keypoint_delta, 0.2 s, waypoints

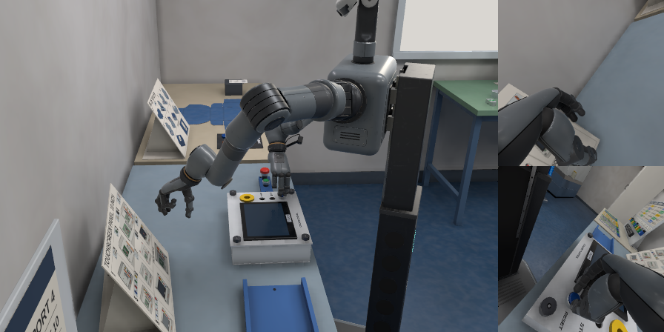R 122 824 1632, -1 100 0, 7 0 -100, 9, tips 17 32 124, 25 59 125, 6 56 125, -13 40 67. L -216 776 1396, 1 100 -1, 94 -1 -35, 57, tips 16 -10 124, 27 -83 125, 6 -83 125, -13 -40 66. Base. Camera 928, 0 41 91, 100 -1 0

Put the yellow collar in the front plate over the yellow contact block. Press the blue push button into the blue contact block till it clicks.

R500508501502499491501499510t500505500i500497500m500500500r500500500 L500500500504500499496500502t500500500i500499500m500500500r500500500 B500500500
